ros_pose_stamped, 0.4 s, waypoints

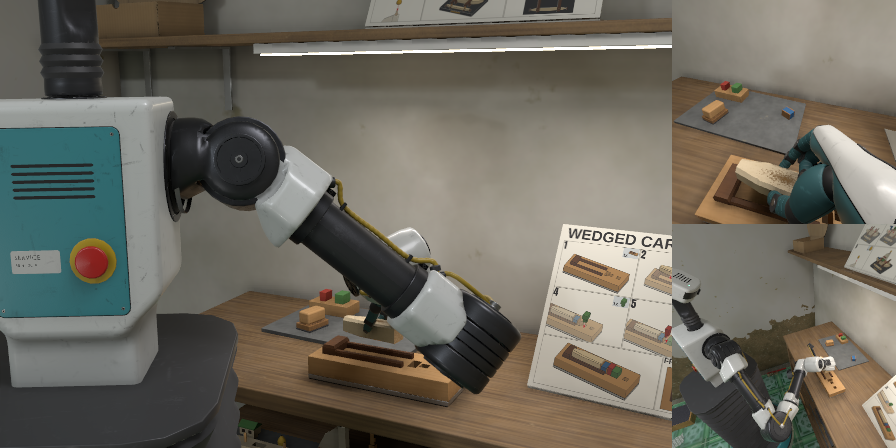R 451 -366 909, 29 43 -86, 82 -57 -1, 16, tips 15 25 124, 15 67 125, 6 45 63, -10 42 56, -22 41 51. Base. Camera -887 -271 1374, 98 -2 -21, -2 -100 -2
pose: {position: {x: 0.4514, y: -0.3664, z: 0.9086}, orientation: {x: -0.855, y: -0.444, z: -0.235, w: 0.127}}
gripper: {position: 0.0158}
thumb: {thumb_x: 0.0151, thumb_y: 0.0250, thumb_z: 0.1238}
index: {index_x: 0.0152, index_y: 0.0670, index_z: 0.1248}
middle: {middle_x: 0.0065, middle_y: 0.0446, middle_z: 0.0628}
ring: {ring_x: -0.0103, ring_y: 0.0421, ring_z: 0.0561}
little: {little_x: -0.0218, little_y: 0.0412, little_z: 0.0510}
base: {forward: 0.0000, left: 0.0000, turn_left: 0.000}

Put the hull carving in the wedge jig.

pose: {position: {x: 0.4514, y: -0.3614, z: 0.8952}, orientation: {x: -0.844, y: -0.466, z: -0.231, w: 0.133}}
gripper: {position: 0.0008}
thumb: {thumb_x: 0.0158, thumb_y: 0.0356, thumb_z: 0.1212}
index: {index_x: 0.0173, index_y: 0.0555, index_z: 0.1220}
ring: {ring_x: -0.0100, ring_y: 0.0416, ring_z: 0.0564}
little: {little_x: -0.0211, little_y: 0.0404, little_z: 0.0515}
base: {forward: -0.0002, left: -0.0001, turn_left: 0.000}
